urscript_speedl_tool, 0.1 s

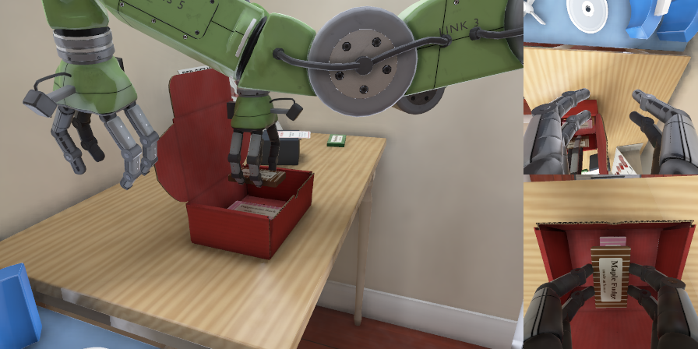R -17 253 690, 0 100 0, -40 0 -92, 46, tips 19 -30 146, 18 32 146, -18 31 146, -18 -31 146. L -210 163 492, -8 97 25, -92 -16 35, 60, tips 18 38 147, 18 -38 147, -18 -38 147, -18 38 147. Base. Camera 357, -1 35 94, 100 3 0

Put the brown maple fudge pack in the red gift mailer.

speedl(in_tool([0.000, 0.007, 0.152, 0.00, 0.00, 0.00]), a=5) # right
rq_move(192) # right
set_thumb([0.000, 0.000, 0.000]) # right
set_index([0.000, 0.000, 0.000]) # right
set_middle([0.000, 0.000, 0.000]) # right
set_ring([0.000, 0.000, 0.000]) # right
speedl(in_tool([0.000, 0.000, 0.000, 0.00, 0.00, 0.00]), a=5) # left
rq_move(133) # left
set_thumb([0.000, 0.000, 0.000]) # left
set_index([0.000, 0.000, 0.000]) # left
set_middle([0.000, 0.000, 0.000]) # left
set_ring([0.000, 0.000, 0.000]) # left
set_base([0.000, 0.000, 0.00])
